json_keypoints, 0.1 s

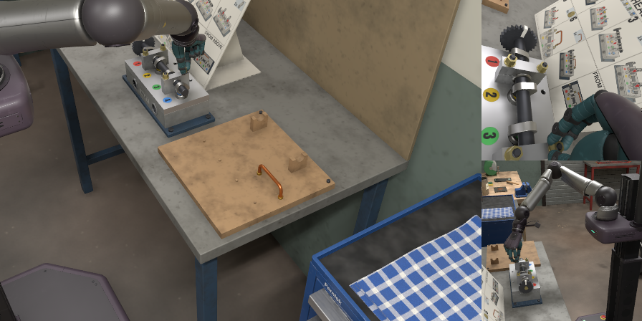R 552 51 117, 0 -1 -100, 58 81 -1, 4, tips 15 38 124, 25 54 125, 7 58 125, -10 41 57, -21 41 52. Base. Camera -13 -1066 971, 41 60 -69, 84 -53 3
{"arm": {"points": [552.3, 52.2, 237.3, 545.0, 41.9, 117.4, 558.8, 61.0, 117.2], "thumb": [15.3, 37.5, 123.9], "index": [24.6, 54.4, 125.2], "middle": [6.5, 57.8, 125.4], "ring": [-9.6, 40.9, 57.4], "little": [-21.4, 40.5, 52.1]}, "base": [0.0, 0.0, 0.000]}

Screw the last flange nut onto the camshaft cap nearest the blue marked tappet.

{"arm": {"points": [551.4, 51.8, 236.7, 543.8, 45.3, 116.7, 559.3, 58.0, 116.7], "thumb": [17.3, 52.5, 117.9], "index": [21.6, 47.4, 122.2], "middle": [5.6, 50.2, 121.7], "ring": [-10.6, 41.9, 56.4], "little": [-21.1, 40.7, 51.9]}, "base": [0.1, 0.0, 0.000]}
